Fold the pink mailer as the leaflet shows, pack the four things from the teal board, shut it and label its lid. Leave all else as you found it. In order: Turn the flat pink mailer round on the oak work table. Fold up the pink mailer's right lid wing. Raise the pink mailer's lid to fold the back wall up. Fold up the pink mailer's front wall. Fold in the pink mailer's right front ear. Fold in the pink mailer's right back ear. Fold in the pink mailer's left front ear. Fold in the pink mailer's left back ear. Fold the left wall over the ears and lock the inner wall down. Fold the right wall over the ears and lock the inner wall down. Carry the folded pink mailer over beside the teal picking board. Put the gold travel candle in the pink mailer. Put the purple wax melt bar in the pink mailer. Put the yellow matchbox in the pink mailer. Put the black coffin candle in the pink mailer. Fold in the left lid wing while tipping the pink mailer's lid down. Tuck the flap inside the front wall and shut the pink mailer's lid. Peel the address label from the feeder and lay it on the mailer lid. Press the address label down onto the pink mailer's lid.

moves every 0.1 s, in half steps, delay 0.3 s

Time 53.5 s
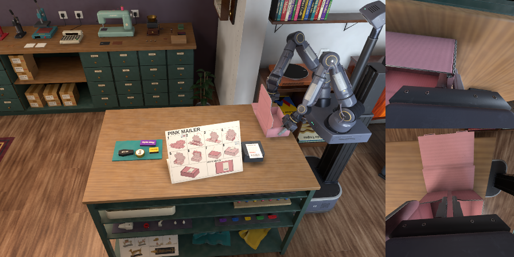C541 R635798643499600500599501514012e672691693 L643807586450586498511505401011e697686611

L502498502504502501495
hold
hold
L500498502504502501508
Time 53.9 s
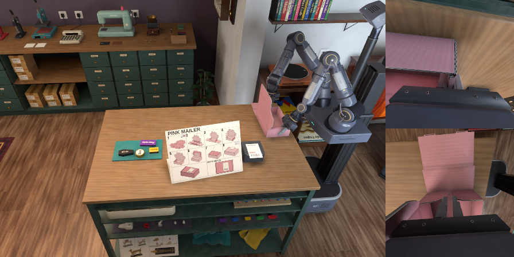C541 R635798643499600500599501514012e672691693 L643807586450586495513501401009e698687613

L500502502502500500500
L500506502500498500500e501510516
L500512502498498500500e499518527
L500516502e494524530
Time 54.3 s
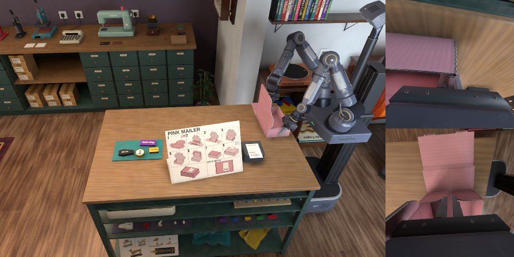C541 R635798643499600500599501514012e672691693 L643808586450586494513501401009e698687614

L500520502500500500508e487526527
L500524502e487530527
L498522502e486528523
L498522502e488526523
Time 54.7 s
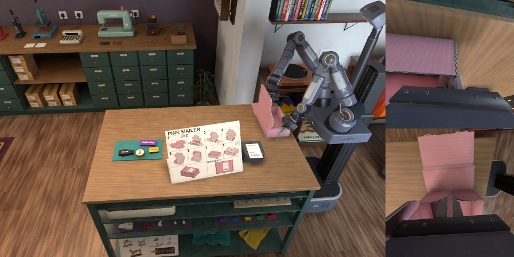C541 R635798643499600500599501514012e672691693 L643808586450586493513500401010e698689617

L498520502500498502500e491528526
Le494528530
hold
hold
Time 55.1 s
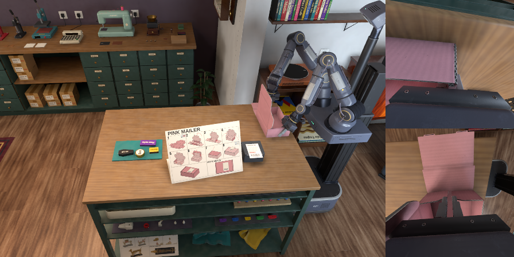C541 R635798643499600500599501514012e672691693 L643811586451587493513500401010e696691618

R504494497
R504472501500506498488
R507464535500532498500
R509470576500562500500
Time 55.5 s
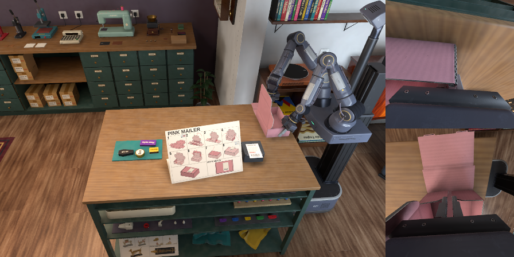C541 R635798643499600500599501514012e672691693 L643811586452587493513500401010e696691617

R505490585500576500500
R496504572500578500500
R488516564500578500500
R482522563500578500500
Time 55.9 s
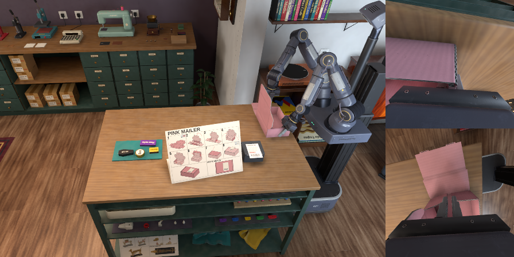C541 R636792651500600500600500490002e679687697 L643811586452587493513500401010e696691617

R480526563500578500500
R480526563500578500500e492510512
R484526560502578500500
R485528558502576500500
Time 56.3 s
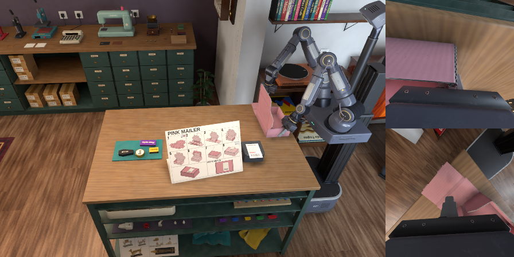C541 R634795666500600499577500437000e682685700 L643811586452587493513500401010e696691617

R490544551500556500500
R497560545500536500500
R499542527500516502500
R500514508500504502500
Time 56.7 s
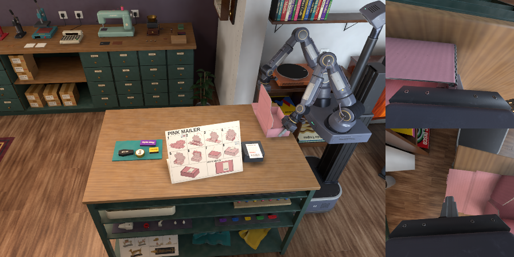C541 R630801679500600500530500405000e680687701 L643811586452587493513500401010e696691617

hold
R502498498
hold
hold
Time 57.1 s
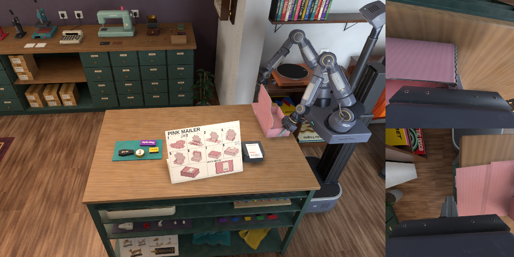C541 R629810686500600500513500401000e676691702 L644811586452588493513500401010e696691617

hold
R499498496
hold
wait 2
Le491528528
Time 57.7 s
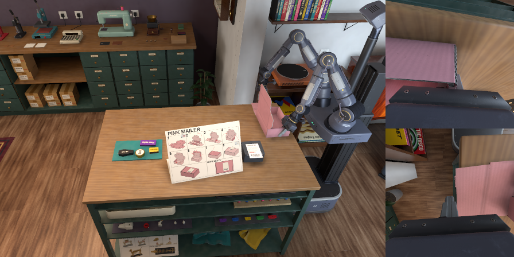C541 R629810686500600500514500401000e677691702 L644811586452588493513500401010e696691617

Le486520513
Le484514503
Le482512500
Le482514502
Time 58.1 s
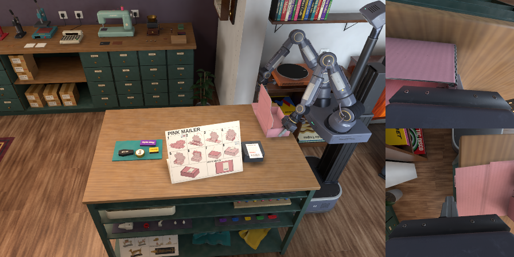C541 R629810686500600500514500401000e676691702 L644811586452588493513500401010e696690616

hold
hold
hold
R505506497500502500500
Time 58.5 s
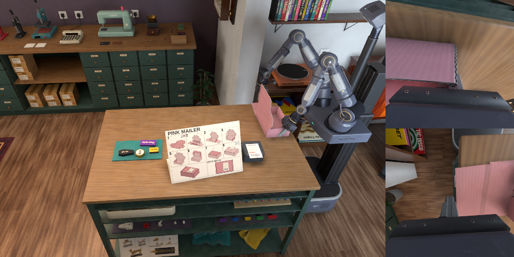C541 R629810685500600500514500401000e676690702 L644811586452588493513500401010e694687610

R507514496
R505520495500502500500
R503520495
R504512487
R504502481
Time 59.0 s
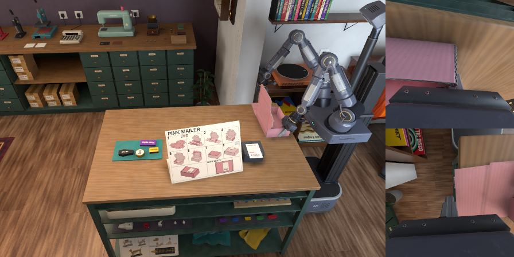C541 R630811685500600500513500401000e676691702 L644811586452588493513500401010e694687609

R503492485
R504486487496500499500
R503482485485500499500
R505482483477500496500
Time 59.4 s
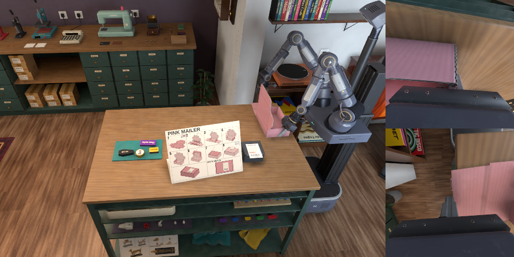C541 R630814683500600500512500401000e674692700 L644811586452588493513500401010e694687609

R504480481469500496500
R504478479462498495500
R505478476460498494500
R505476473460500494500
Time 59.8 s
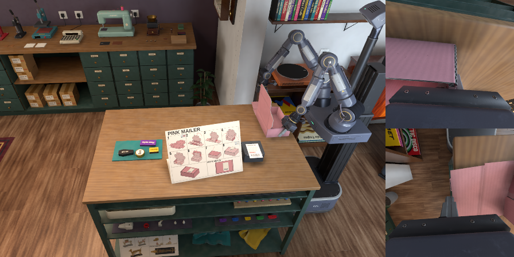C541 R630811683501600492512492401000e676692705 L644811586452588493513500401010e694687609

R505474466462500495500
R507472462464500495500
R508472458464500495500
R505468456465500497540
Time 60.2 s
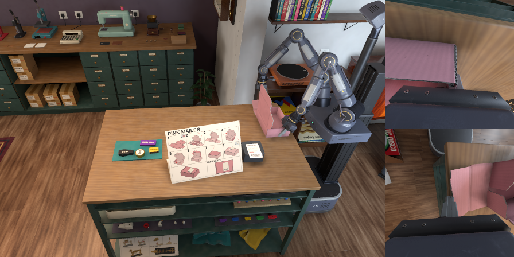C541 R631806681504594467511467406000e681695717 L644811586452588493513500401010e694687609

R505466456469500496540
R505466456471500496540
R507474456473500497540
R507486454475500499540
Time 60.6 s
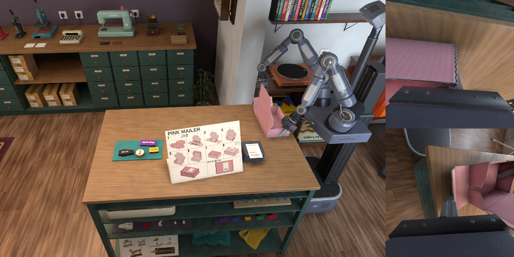C541 R632800673507583444510444418000e683699724 L644811586452588493513500401010e694687609

R507494452480500504540
R505502452484500509537
R504506450490500512500
R507510444496498513500
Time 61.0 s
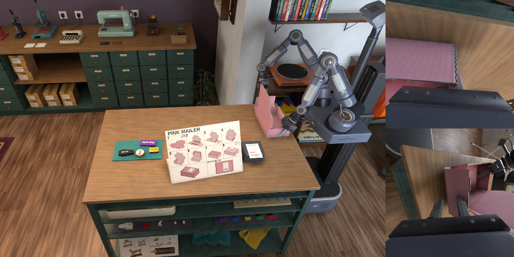C541 R633794664509570429509428431039e683703728 L644811586452588493513500401010e694687609

R516510427499498515500e487512496
R526508417501498514495e487510495
R528512425501498514500e482510491
R519516443503498516485
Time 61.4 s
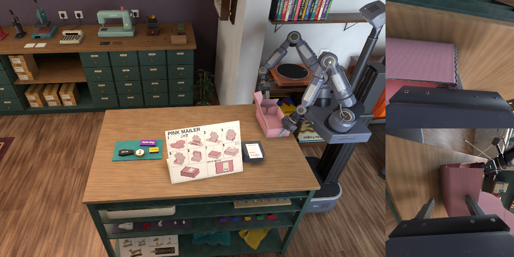C541 R633795654503563423514423438076e682707730 L644811586453588493513500401010e694687609

R509516472516502517500
R504516489528506519491
R504516491535508520500
R506516491534508518490
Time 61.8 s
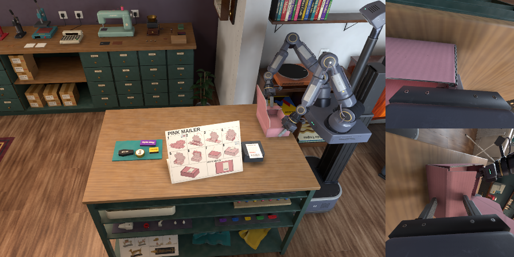C541 R637797640497563422522425438062e679709729 L644811586452588494512500401010e694687609

R503518493534510518490
R504516491534510518495
R502520491534510516500
R502520491529510515496
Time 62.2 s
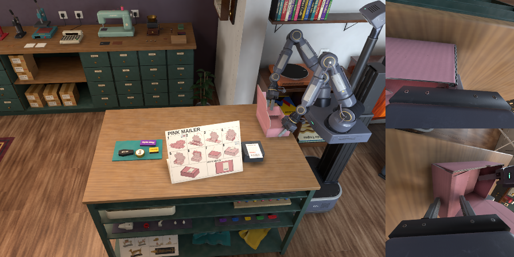C541 R637800640482578440527445421045e679697717 L644811586453588494513500401010e694687609

R503522493529512515500
R502526491531514514500e511480349
R499526494531516514496e518494345
R497526496532516516500e525508342
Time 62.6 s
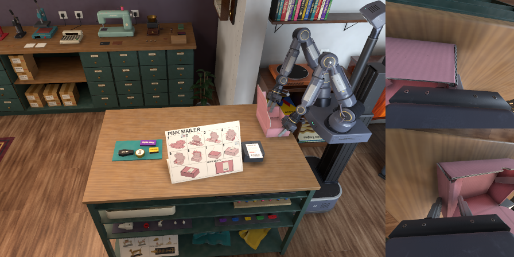C541 R636802640467586462525469408039e681684691 L644811586453588494513500401010e694687609

R495520497525512513500e527516368
R496512499514508507500
R496508501502502502490
R497504505496498499500
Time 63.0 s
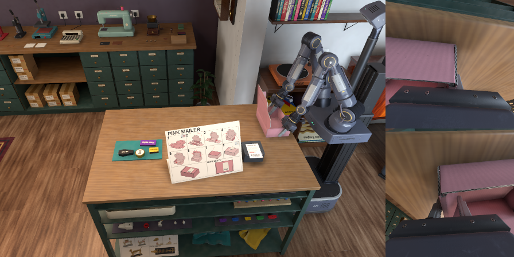C541 R637806640453588488515495401035e686681658 L644811586453588494513500401010e694687608

R499504506491494498490
R498502513489492496490
R498500513487490498490
R498498511492492500490
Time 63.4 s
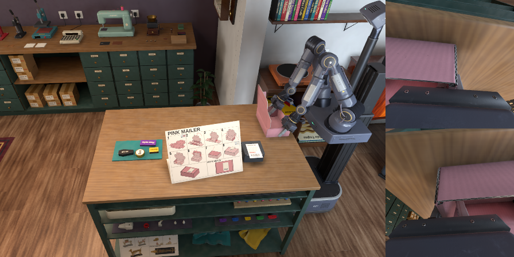C541 R636808641450586494512500401028e687682651 L644811586453588494513500401010e694687609

R499498506500496500491
R499500504510502500492
R498500502515506501492
R498500502511504502493
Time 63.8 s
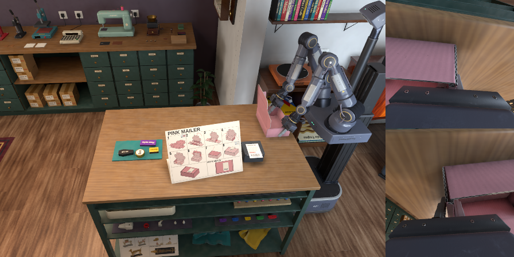C541 R636807642452586483517490402016e681682667 L644811586452588494513500401010e694687609

R500500500504500501494
R500500500500496500495
R500500500498496500495
R500500500498496500495
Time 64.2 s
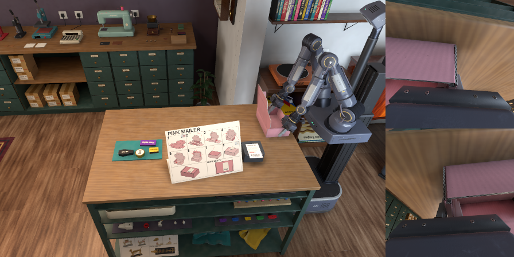C541 R636807643451587491513497401010e685682657 L644811586453588494513500401010e694687609

hold
R500502498498498500508
R500506498502500502500
R500510498504500501500
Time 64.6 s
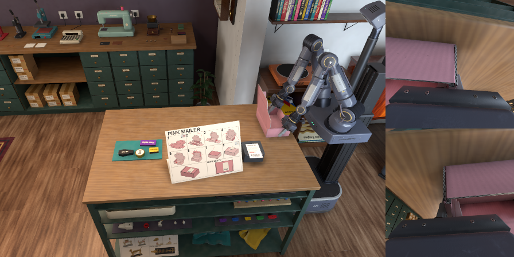C541 R636807643451587492513498401010e686682656 L644811586452588494513500401010e694687609

R500516498
R500520498
R500524498
R500522498
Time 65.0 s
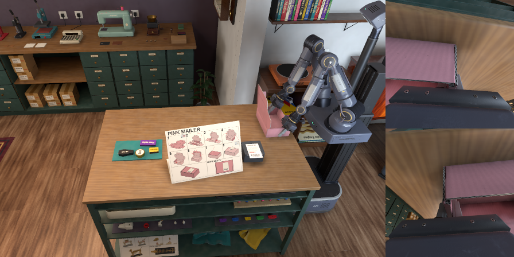C541 R636807643450587494512500401010e686682653 L644811586452588494513500401010e694687609

R500520498
R498520498
hold
hold
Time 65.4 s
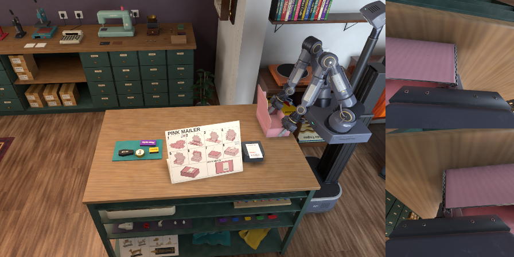C541 R636810643451587494512500401010e684684653 L644811586452588494513500401010e694687609

R497516496
hold
R497502496499498504506 L496502501499498506506
R497478496 L496478501e524494518
R496448499 L494448501e549468498
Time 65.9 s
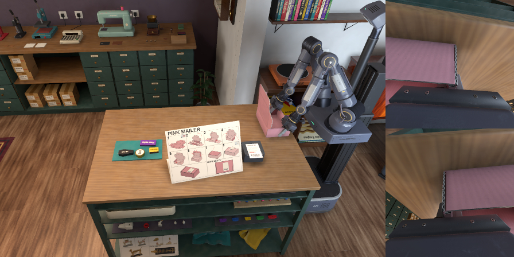C541 R636811643452587495512500401010e683684653 L644811586452588494513500401010e694687609

R502422502500502502500 L499422504498502502500e565442458
R506414501 L498414502e566434423
R502412500500502500500 L495414503502502500500
R500410502498504500500 L493412504502502500500
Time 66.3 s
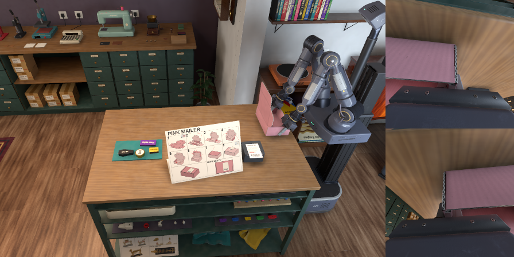C541 R635806643451587494512500401010e689681653 L642806586451587493513500401010e699684609

R502408502498504502500 L493410504500502500500
R502428502 L496430503500502500500
R502462500 L498464502
hold
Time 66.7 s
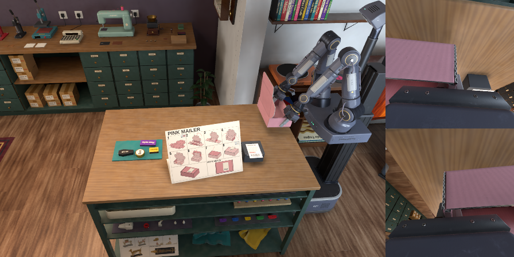C541 R636788644451587495510500400009e710673649 L642788587450587494511500401009e714671589

hold
hold
B500502500
B498507500
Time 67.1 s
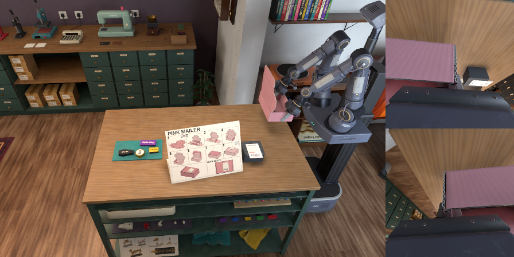C541 R636779644451587496508500400009e720672647 L641779587450587495509500400009e720668578

B496514500
B495521500
B493529500
B491536500
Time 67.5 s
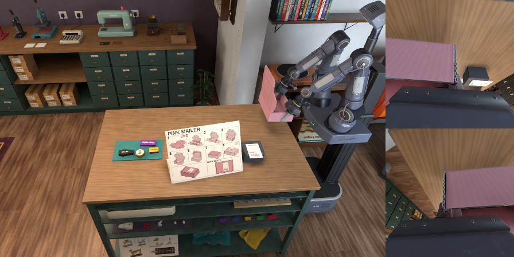C541 R636779644451587496508500400009e720672646 L641779586450587495509499400009e720668577

B489543500
B488549500
B486554500
B486558501
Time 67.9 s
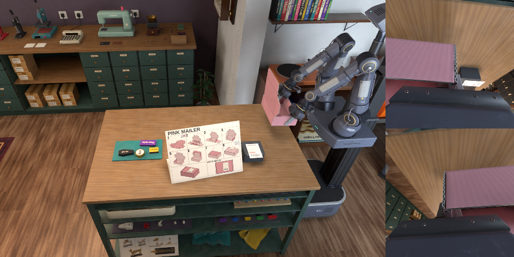C541 R640779632451587496508500400009e724672634 L645779575450587495509499400009e724668566

B485563501
B484566500
B483568500
B482569500
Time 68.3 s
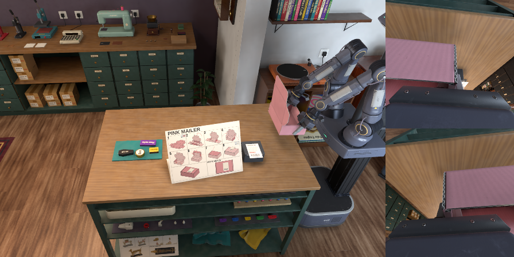C541 R648779610451587496508500400009e732672612 L653779552450587495509499400009e732668544

B482569501
B483568501
B483569500
B484568500
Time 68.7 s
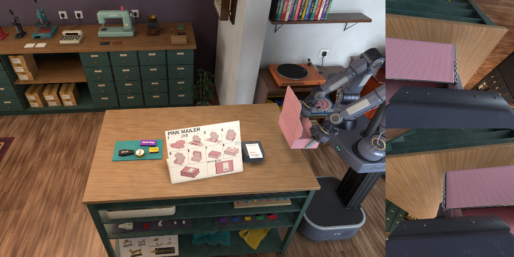C541 R658779581451587496509500400009e742672583 L663779523450587495509500400009e742668515

B484564500
B484562500
B486556500
B487552501
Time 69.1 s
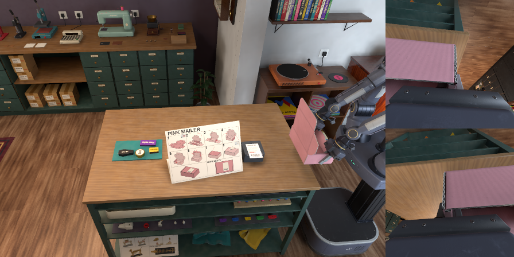C541 R668779552451587496509500400009e751672555 L673779494450587495509500400009e752668486

B488547501
B490540500
B492534500
L499498506500498500500 B493528500
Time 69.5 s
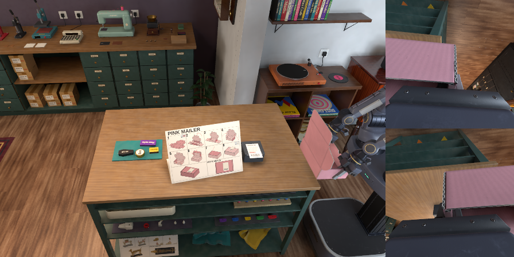C541 R676779527451587496509500400009e760672530 L681779470450587495509500400009e760668462

L500498502 B495520500
B497512500
B499505500
B500504497
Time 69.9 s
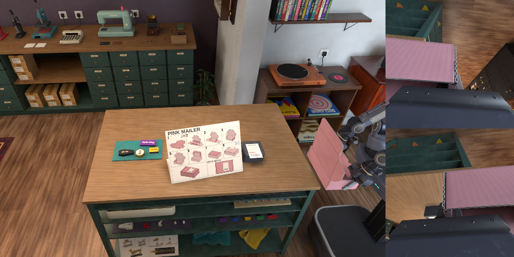C541 R681779512451587496509500400009e765672515 L687779455450586495510500400009e765668447

B500507490
B500513483
B500519477
B501525470
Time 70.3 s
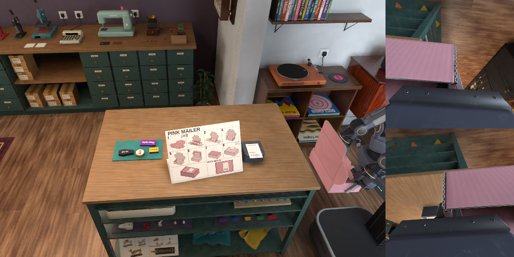C541 R682779510451587496509500400009e766672512 L688779452450586495509500400009e766668444

B501530463
B501534458
B502540451
B502543446
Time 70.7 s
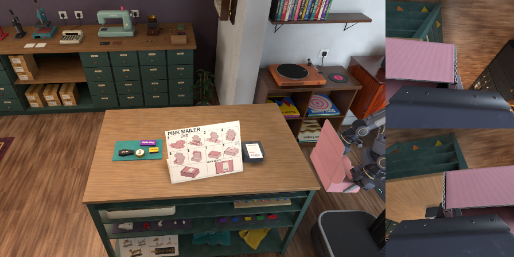C541 R684779509451587499502500400009e768672506 L686779452450586498503500400009e764668438

B503547441
B503552435
B503556431
B504559427
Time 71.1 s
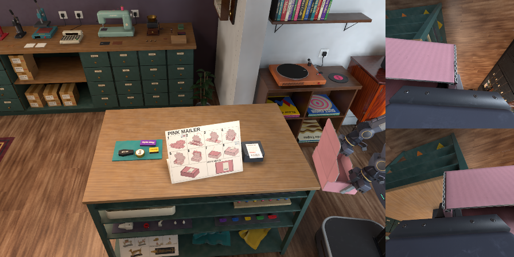C541 R688779508451587506488500401009e771672494 L681779451450586505489500401009e756668427

B505561424
B505563422
B505566417
B505566417
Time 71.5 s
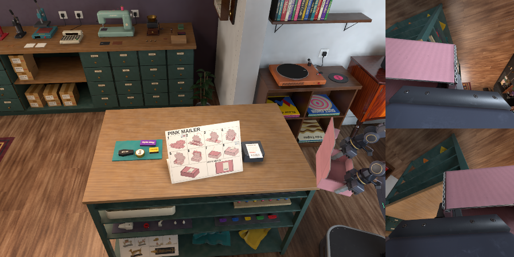C541 R693779506453587516468500405009e771672475 L675779452452586516468500405009e743668412

B505568415
B505568416
B505569415
B505567417
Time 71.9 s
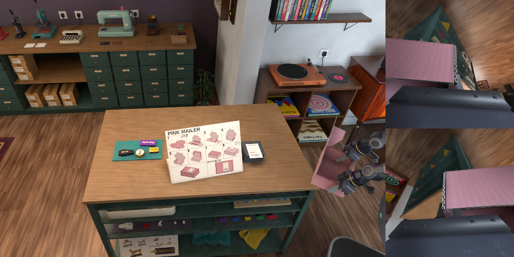C541 R699779502458587527446500416009e766672453 L668779454457586527446500416009e725668399

B505568415
B505567416
B505564421
B504561424
